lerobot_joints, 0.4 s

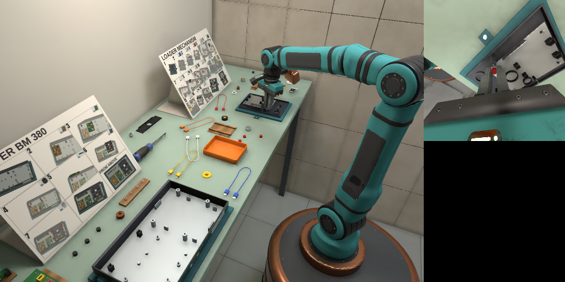R joints 7 -9 116 0 73 87, 547 -57 890, -1 0 -100, 100 -6 0, 11. Base. Camera -303 898 1613, 64 -49 -59, -60 -80 0
{"j1.pos": 6.6, "j2.pos": -8.9, "j3.pos": 116.2, "j4.pos": -0.2, "j5.pos": 72.9, "j6.pos": 87.0, "grip.pos": 10, "forward.pos": 0.0, "left.pos": 0.0, "turn_left.pos": 0.0}

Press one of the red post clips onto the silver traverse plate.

{"j1.pos": 6.6, "j2.pos": -9.0, "j3.pos": 116.2, "j4.pos": -0.1, "j5.pos": 72.9, "j6.pos": 87.0, "grip.pos": 24, "forward.pos": 0.1, "left.pos": 0.0, "turn_left.pos": 0.0}
